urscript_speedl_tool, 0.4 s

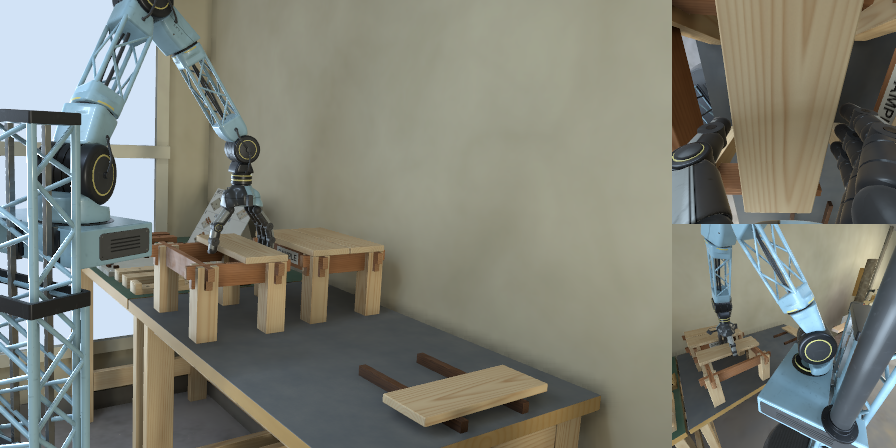R -261 347 1839, 1 100 1, 84 -1 54, 144, tips 0 -85 176, 30 82 178, 0 82 178, -30 82 178. Base. Camera 565, 1 15 99, 100 -5 0

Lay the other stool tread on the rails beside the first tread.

speedl(in_tool([0.001, 0.000, -0.014, 0.00, 0.00, 0.00]), a=5)
rq_move(11)
set_thumb([0.000, 0.004, 0.002])
set_index([0.000, 0.000, 0.000])
set_middle([0.000, 0.000, 0.000])
set_ring([0.000, 0.000, 0.000])
set_base([0.000, 0.000, 0.000])
